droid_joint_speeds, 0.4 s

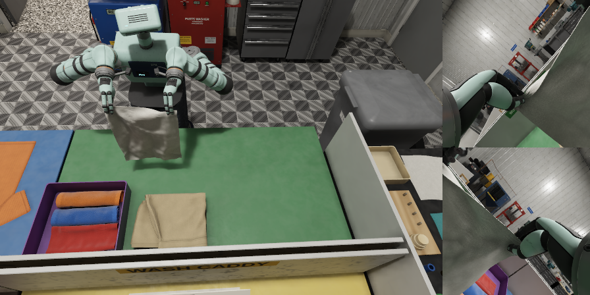R joints 116 43 -49 88 77 -104 85, 633 -31 1240, 54 1 -84, 83 15 54, 0, tips 14 35 103, 18 46 105, 3 47 104. L joints 100 56 -29 98 79 -110 77, 630 178 1239, 54 0 -84, -84 6 -54, 0, tips 14 -35 103, 18 -47 106, 4 -44 105. Torso joints 160. Base. Camera 1296 312 1953, -58 5 -81, 2 100 5

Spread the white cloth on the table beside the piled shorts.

[-0.06, -0.24, -0.07, -0.41, -0.40, 0.44, -0.30, 1.00, 0.000, 0.000, 0.000, 0.000, 0.000, 0.000, 0.000, 0.000, 0.000, -0.17, -0.02, 0.03, -0.22, -0.35, 0.42, -0.35, 1.00, 0.000, 0.000, 0.000, 0.000, 0.000, 0.000, 0.000, 0.000, 0.000, 0.000, 0.000, 0.000, 0.000]
